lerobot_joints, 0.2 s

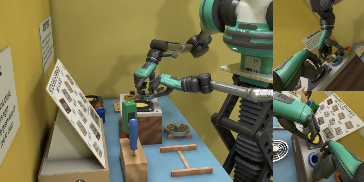R joints -28 43 14 134 42 -65 6, 349 -290 154, 1 0 -100, 97 26 1, 33, tips 15 13 109, 15 80 110, 6 43 74, -10 40 67, -21 39 59. L joints 40 20 -85 105 -34 -31 77, 365 -208 177, 41 -56 -72, -43 58 -69, 4, tips 15 -38 123, 23 -58 125, 6 -57 125, -10 -40 65, -22 -39 59. Torso joints 373. Base. Camera 1107 858 593, -50 -81 -30, -85 53 -2
{"right_j1.pos": -28.1, "right_j2.pos": 43.1, "right_j3.pos": 14.4, "right_j4.pos": 134.1, "right_j5.pos": 41.7, "right_j6.pos": -64.9, "right_j7.pos": 6.1, "right_grip.pos": 35, "right_thumb_x.pos": 15.3, "right_thumb_y.pos": 13.3, "right_thumb_z.pos": 109.5, "right_index_x.pos": 15.4, "right_index_y.pos": 80.2, "right_index_z.pos": 110.3, "right_middle_x.pos": 6.1, "right_middle_y.pos": 43.2, "right_middle_z.pos": 74.4, "right_ring_x.pos": -10.0, "right_ring_y.pos": 40.2, "right_ring_z.pos": 66.6, "right_little_x.pos": -21.2, "right_little_y.pos": 38.8, "right_little_z.pos": 59.1, "left_j1.pos": 39.8, "left_j2.pos": 20.1, "left_j3.pos": -85.5, "left_j4.pos": 104.9, "left_j5.pos": -34.3, "left_j6.pos": -30.7, "left_j7.pos": 76.9, "left_grip.pos": 4, "left_thumb_x.pos": 15.5, "left_thumb_y.pos": -38.4, "left_thumb_z.pos": 123.1, "left_index_x.pos": 23.4, "left_index_y.pos": -57.8, "left_index_z.pos": 124.8, "left_middle_x.pos": 6.0, "left_middle_y.pos": -57.0, "left_middle_z.pos": 124.5, "left_ring_x.pos": -9.8, "left_ring_y.pos": -40.3, "left_ring_z.pos": 65.4, "left_little_x.pos": -21.6, "left_little_y.pos": -39.3, "left_little_z.pos": 59.0, "t1.pos": 372.6, "forward.pos": 0.0, "left.pos": 0.0, "turn_left.pos": 0.0}

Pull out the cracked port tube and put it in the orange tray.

{"right_j1.pos": -28.5, "right_j2.pos": 43.2, "right_j3.pos": 13.9, "right_j4.pos": 133.2, "right_j5.pos": 42.3, "right_j6.pos": -63.7, "right_j7.pos": 4.5, "right_grip.pos": 35, "right_thumb_x.pos": 15.4, "right_thumb_y.pos": 13.2, "right_thumb_z.pos": 109.4, "right_index_x.pos": 15.2, "right_index_y.pos": 80.1, "right_index_z.pos": 110.4, "right_middle_x.pos": 6.1, "right_middle_y.pos": 43.1, "right_middle_z.pos": 74.4, "right_ring_x.pos": -10.1, "right_ring_y.pos": 41.0, "right_ring_z.pos": 66.1, "right_little_x.pos": -20.9, "right_little_y.pos": 38.8, "right_little_z.pos": 59.1, "left_j1.pos": 37.4, "left_j2.pos": 18.7, "left_j3.pos": -84.5, "left_j4.pos": 103.2, "left_j5.pos": -37.9, "left_j6.pos": -29.3, "left_j7.pos": 78.2, "left_grip.pos": 10, "left_thumb_x.pos": 15.2, "left_thumb_y.pos": -34.7, "left_thumb_z.pos": 124.7, "left_index_x.pos": 24.0, "left_index_y.pos": -59.7, "left_index_z.pos": 125.6, "left_middle_x.pos": 5.8, "left_middle_y.pos": -59.2, "left_middle_z.pos": 125.8, "left_ring_x.pos": -9.8, "left_ring_y.pos": -40.3, "left_ring_z.pos": 66.4, "left_little_x.pos": -21.5, "left_little_y.pos": -39.3, "left_little_z.pos": 59.6, "t1.pos": 372.6, "forward.pos": 0.1, "left.pos": 0.0, "turn_left.pos": 0.0}
